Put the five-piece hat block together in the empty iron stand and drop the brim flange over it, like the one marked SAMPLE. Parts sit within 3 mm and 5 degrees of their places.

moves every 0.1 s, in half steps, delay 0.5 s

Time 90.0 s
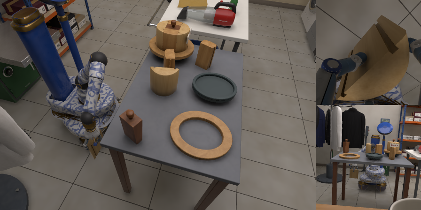C550 R402782411495600500401495513076t500489647i552533648m445534648e418675478

R502484500e500486502
R502478500e502478500
R500472498e502472500
R500466500e500468500
R500458500e500460502
R500452500e500456502
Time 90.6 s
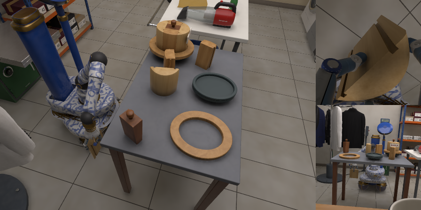C550 R402781411495600500401495513076t500489647i552533648m445534648e417675478

R500448500e499454504
R500444500e498454507
R500452500e499458504
R500458500e500460502
R498460500e500460500
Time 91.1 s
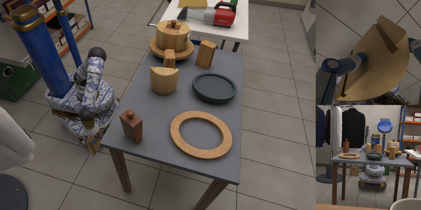C550 R403772410495600500401495513076t500489647i552533648m445534648e417667478

R498456500e500458502
R500454500e500458502
R500456500e502458501
R500456500e500458502
R500458500e500458502
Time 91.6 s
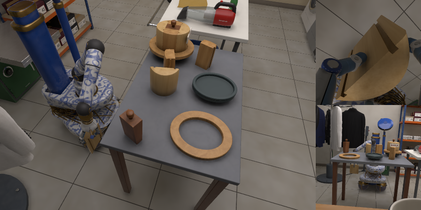C550 R403760410495600500401495513076t500489647i552533648m445534648e417656478

R500454500e500458502
R500456500e500458502
R500456500e500458502
R500458500e500458502
R500458500e500458502
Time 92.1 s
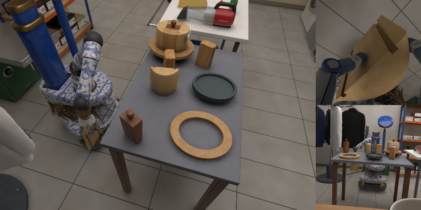C550 R403749410495600500401495513076t500489647i552533648m445534648e417645478

R500456500e500458502
R500456500e500458502
R500456500e500458502
R500456500e500458502
R500454500e500458502
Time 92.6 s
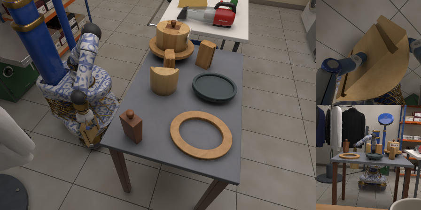C550 R403738410495600500401495513076t500489647i552533648m445534648e417634478

R500454500e500458502
R500456500e500458502
R500458500e500458502
R500458500e500460502
R500458500e500460502
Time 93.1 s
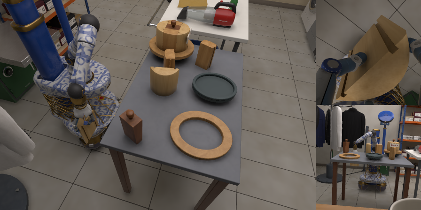C550 R403727410495600500401495513076t500489647i552533648m445534648e417623478

R500458500e500460502
R498456500e500458502
R498454500e500458502
R500458500e500458502
R502458500e500460502
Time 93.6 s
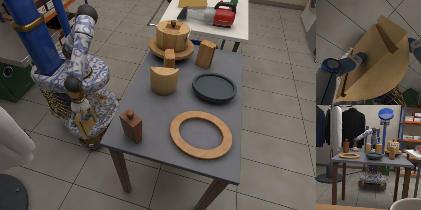C550 R403716410495600500401495513076t500489647i552533648m445534648e417612478

R500458500e500460502
R500458500e500460502
R500458500e500460502
R500458500e500460502
R500456502e500460502
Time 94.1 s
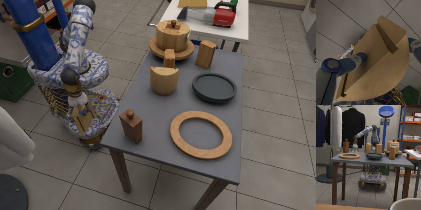C550 R403706410495600500401495513076t500489647i552533648m445534648e417601478

R500458500e500458502
R500458500e500458502
R498458500e502458501
R500460500e502460500
R500466500e503462497
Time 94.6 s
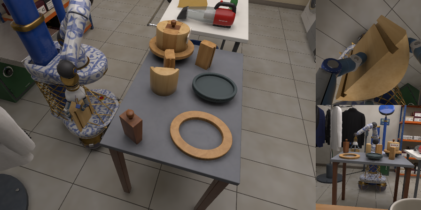C550 R403695410495600500401495513076t500489647i552533648m445534648e417591478

R500472500e504470499
R500478500e502478501
R500486500e500490500
hold
hold
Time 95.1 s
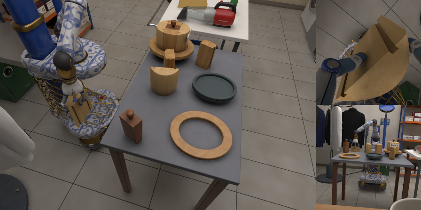C550 R403685410495600500401495513076t500489647i552533648m445534648e417580478

hold
R500492500
R500482500e500486502
R500470500e500472502
R500460500e500460502
R500452500e499456504
R500444500e498452507
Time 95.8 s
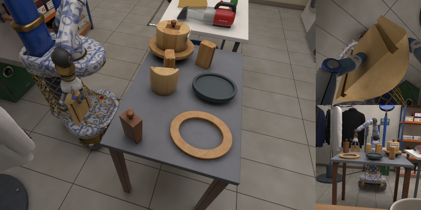C550 R403682410495600500401495513076t500489647i552533648m445534648e418575477

R500444500e498452507
R500450500e499454504
R500454500e500458502
R498458500e500460502
R499460502e500460502
